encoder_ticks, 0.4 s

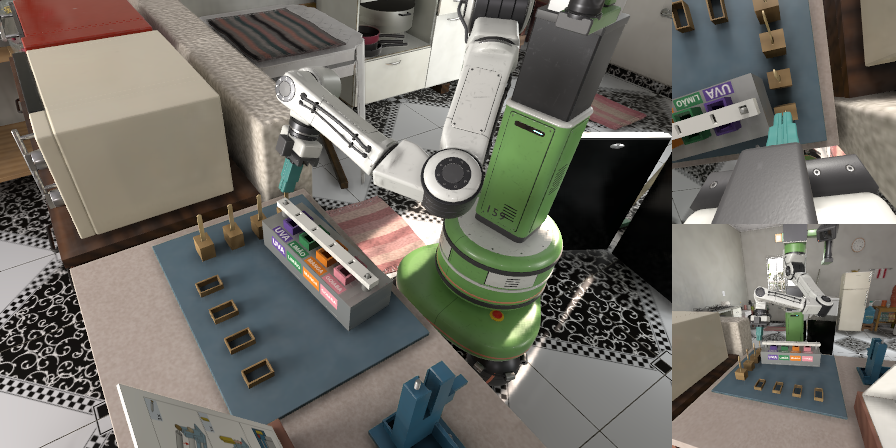R joints -34 57 91 122 -41 -100 -69, 689 -198 115, 34 -6 -94, -18 -98 0, 1. Torso joints 476. Base. Camera 1174 464 724, -52 -54 -66, -74 68 3
1657,2696,3086,3439,1578,914,1262,1,476,0,0,2048

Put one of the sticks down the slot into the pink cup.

1687,2752,3040,3463,1507,882,1223,2,476,0,0,2048
